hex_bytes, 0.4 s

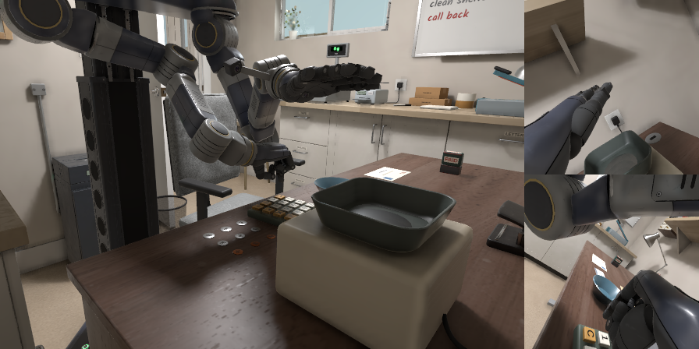R 51 234 779, 41 85 33, 67 -52 53, 0, tips 21 44 80, 17 48 125, 6 43 75, -10 40 66, -22 39 60. L 80 65 476, 11 74 -66, -43 63 64, 30, tips 56 -104 74, 27 -145 95, 5 -153 102, -18 -145 97, -40 -124 84. Camera 1037, 1 28 96, 100 -2 0

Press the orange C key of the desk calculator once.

802718943800800800FFF800800800800800800800800800800800800800800800800800800800800800AFB800800800800800800800800800800800800800800800
